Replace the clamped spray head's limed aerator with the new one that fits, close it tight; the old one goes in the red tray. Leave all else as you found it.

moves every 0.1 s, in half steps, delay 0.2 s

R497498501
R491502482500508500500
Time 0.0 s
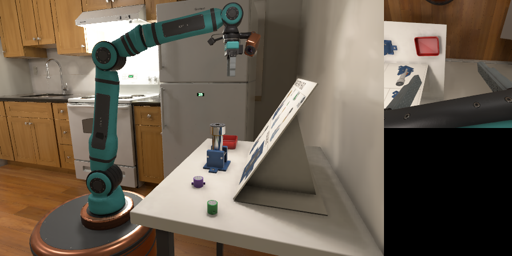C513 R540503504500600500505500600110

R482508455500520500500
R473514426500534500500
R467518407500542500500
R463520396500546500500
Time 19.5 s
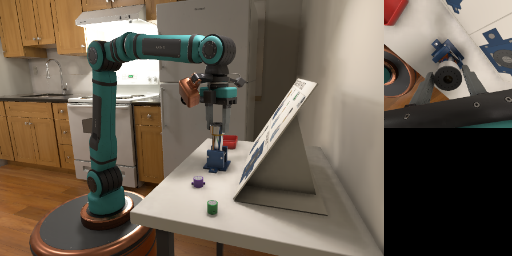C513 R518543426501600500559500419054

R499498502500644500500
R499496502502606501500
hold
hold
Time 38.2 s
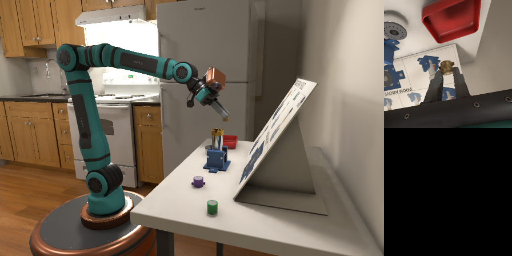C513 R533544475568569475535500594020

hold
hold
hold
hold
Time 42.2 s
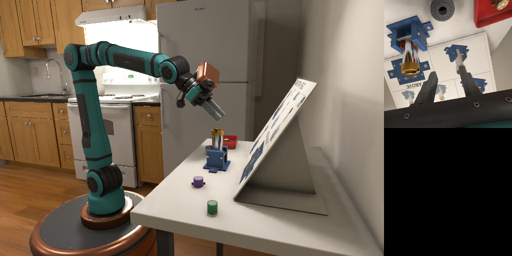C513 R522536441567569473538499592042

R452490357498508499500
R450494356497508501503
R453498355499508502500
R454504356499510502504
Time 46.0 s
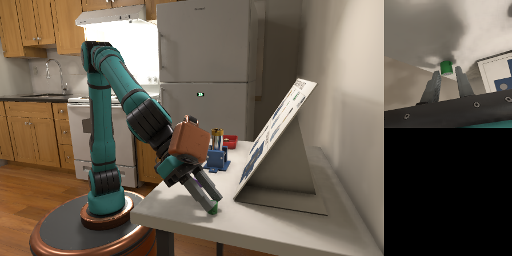C513 R511567361561569461553500585020

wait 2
R497476501500502500500
R498452504500504500500
R499416515500510500500
R503392530500514500500
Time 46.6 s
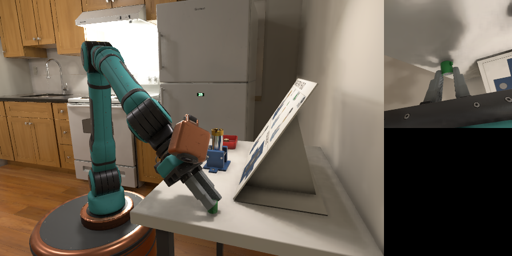C513 R511565361561569461554500584020

R504382554500520500500
R508384573500522500500
R511394593498522499500
R512406605498522499500
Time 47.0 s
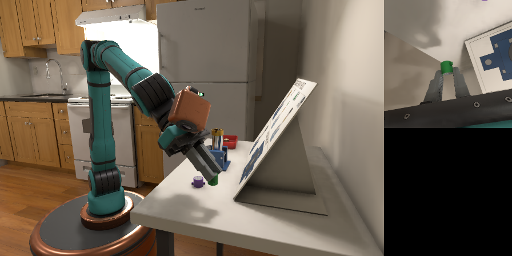C513 R511550366558569457560500580020

R514420615500522500500
R515430622500520500500
R516438627500520500500
R516446632500520500500
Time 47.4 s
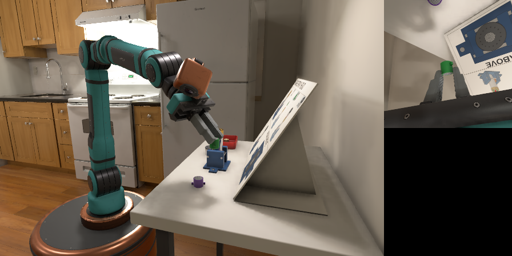C513 R514535384551569449570500571020

R517454634501520498500
R516464636501522498500
R516480636501524498500
R514500631500526500500
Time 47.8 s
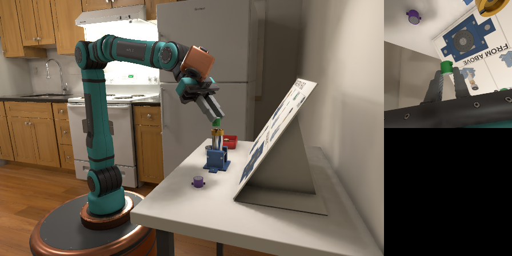C513 R516528402546569444577500564020

R511530606500524500500
R507550575500522500500
R502548544
hold
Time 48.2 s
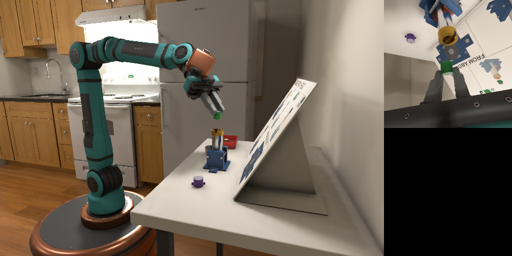C513 R519529421538568438585500553020

hold
hold
hold
hold
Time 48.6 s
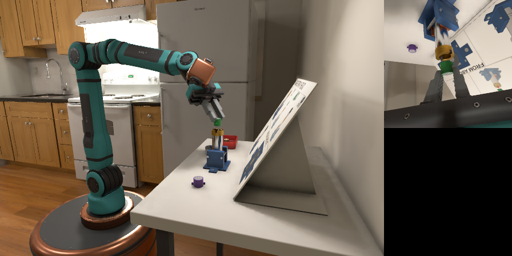C513 R519535425536569436587500549020

hold
R499506502
R499514502
R499520502
R499522502
R497522501
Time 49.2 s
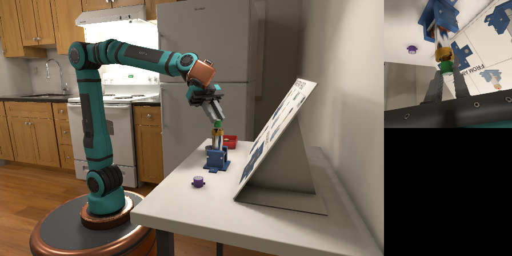C513 R519536425536569437587500549020

R497520501
hold
hold
hold
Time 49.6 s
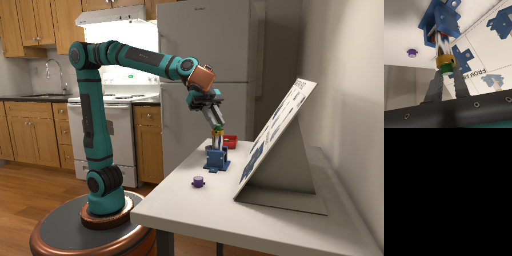C513 R519540425536569436587500549020

R499500502501502498516
hold
R499500502500500500500
hold
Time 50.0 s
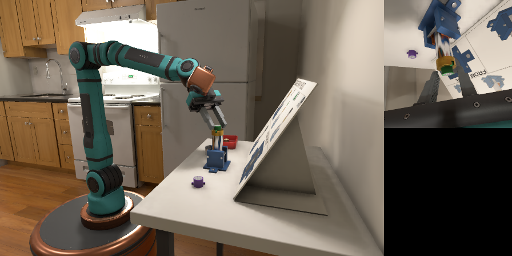C513 R519540425536568436587500549036

hold
hold
hold
R496480503502498501500
R498464504504496504505
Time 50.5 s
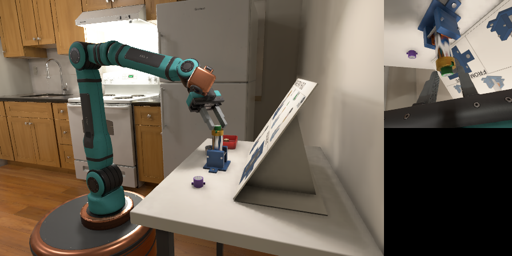C513 R519540425536568436587500549036

R496456512510488512500
R498460521515478519506
R497476532519470525500
R498490544522466527505
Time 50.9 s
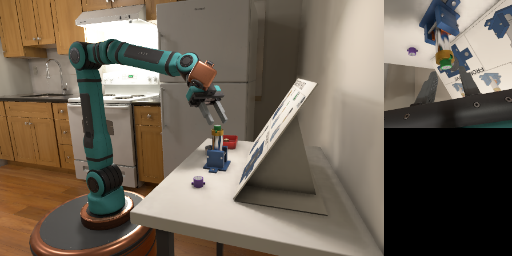C513 R519535426535573441585502553046

R498506553524464528500
R496518561524464528505
R494528564523464530500
R492534568523464530505
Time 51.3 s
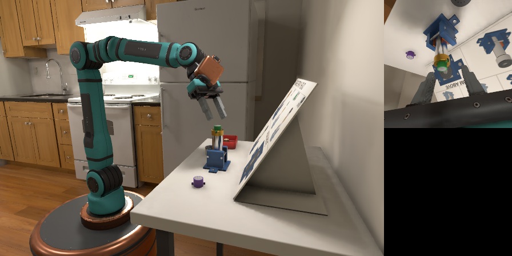C513 R519536434533584457572507569056

R493540566523466530500
R492544563523466530503
R493548559523466530500
R492552552525466531500
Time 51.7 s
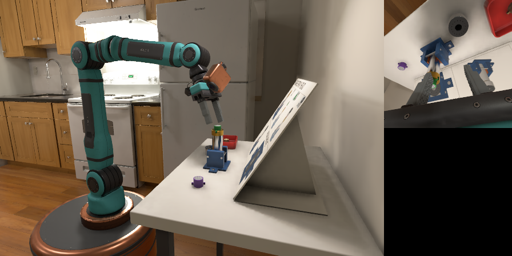C513 R518542444525593473557509582064

R491556545525466531500
R490558538525464531500
R492562529523464530500
R491560522522466527503
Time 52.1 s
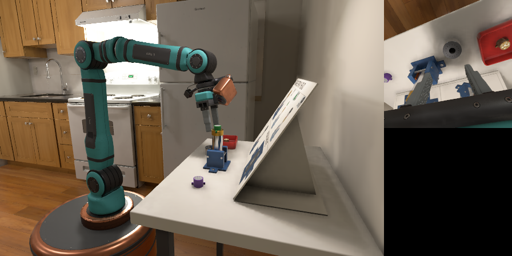C513 R517549450514598487541506591064

R493544514517476520500
hold
hold
hold
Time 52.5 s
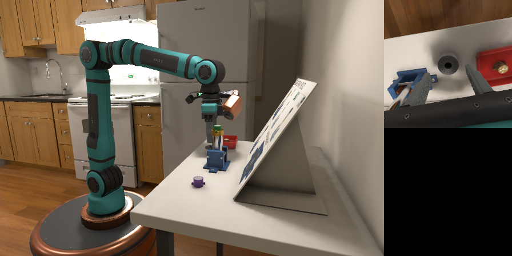C513 R516559454501600500524500597067

hold
hold
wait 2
R499514502
R499532502
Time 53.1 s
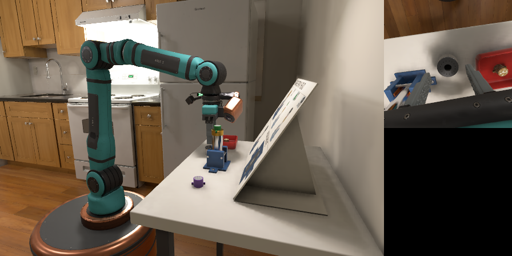C513 R516559454500600500524500597067

R499546502
R499550502
R499546502
R497540501
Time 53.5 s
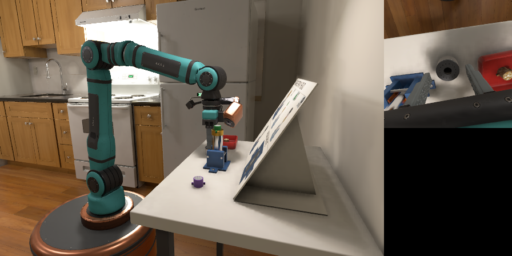C513 R516565454500600500524500597067

R497526501
hold
hold
R498498504500500500460
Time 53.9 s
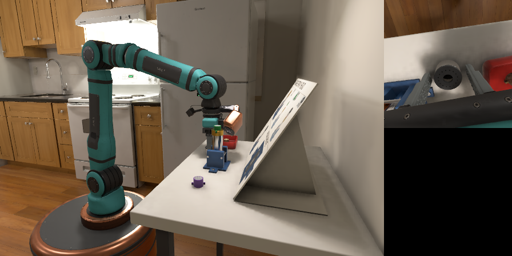C513 R516571454500600500524500597067

R499498502500500500460
R499498502500500500460
R499498502500500500460
R497498501500500500490
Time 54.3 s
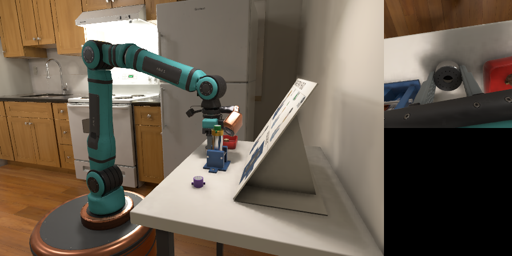C513 R516571454500600500524499597045

R497498501500500500490
R497498501500500500490
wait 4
R499476502500498500500
R498448499500494500500
R499410493498486499500
R499380484498480499500
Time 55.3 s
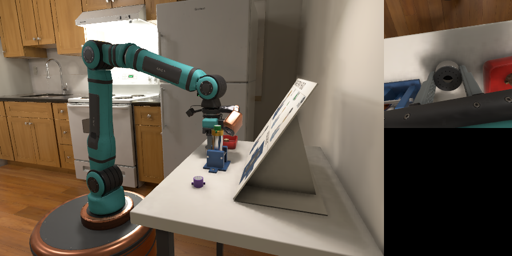C513 R516568454500600501523499597045

R500366469500474500500
R501362453500472500500
R504370435499470502500
R506380418499468502500
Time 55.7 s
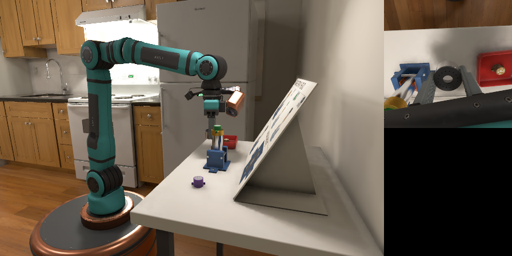C513 R516552450501600500512500599045

R505398402499466502500
R507424394500464500500
R505472411500464500500
R504518435500468500500
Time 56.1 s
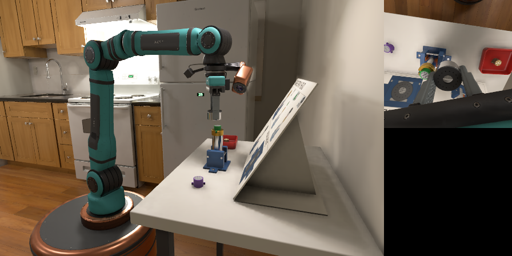C513 R518534437500600500495500600045

R500532464500476500500
hold
hold
hold
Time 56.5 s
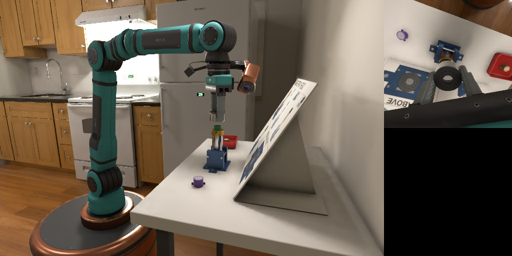C513 R518535427500600501478499598045

hold
hold
R499510502
R502522501
R501530503
